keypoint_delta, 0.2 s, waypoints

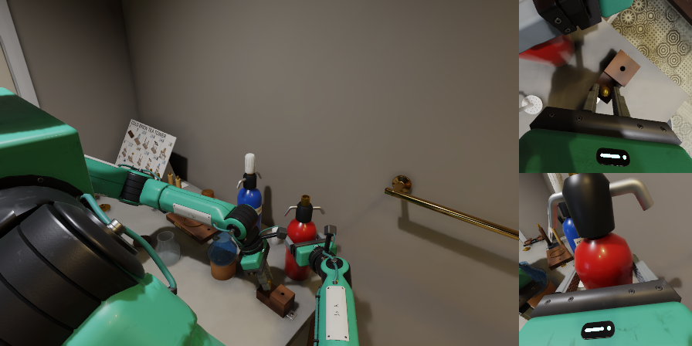R 143 556 702, -27 16 95, 96 0 28, 89. L 40 636 591, 36 93 -9, -22 -1 -97, 26. Base. Camera 700, 1 44 90, 100 -3 0

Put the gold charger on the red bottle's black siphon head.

R500499500517499506484499496 L501493500502501517495501484 B500500501
